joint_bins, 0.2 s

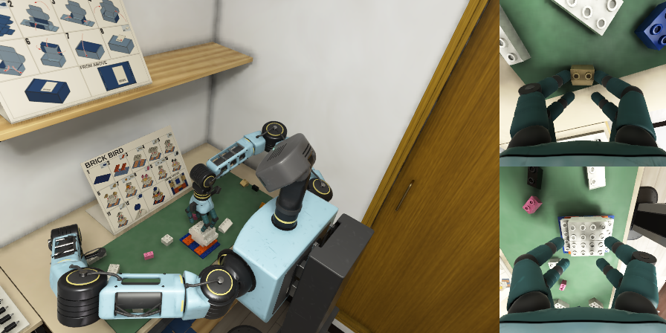R joints 106 28 -108 112 -80 76 82, 393 -55 113, -1 -2 -100, -100 2 1, 55, tips 19 -33 131, 19 38 131, -19 29 131, -19 -29 131. L joints 101 53 -124 81 102 -67 4, 525 351 29, 0 0 -100, -94 33 0, 29, tips 18 22 131, 19 -24 131, -19 -20 131, -19 21 130. Torso joints 658. Base. Camera -180 582 1027, 43 -68 -59, -78 -61 14

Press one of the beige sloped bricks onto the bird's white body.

130 157 122 135 123 130 112 107 128 129 127 128 130 127 128 124 127 128 132 127 128 128 128 128 128 128 128 71 128 128 128 128 128 128 128 131 128 128 127 129 128 128 128 128
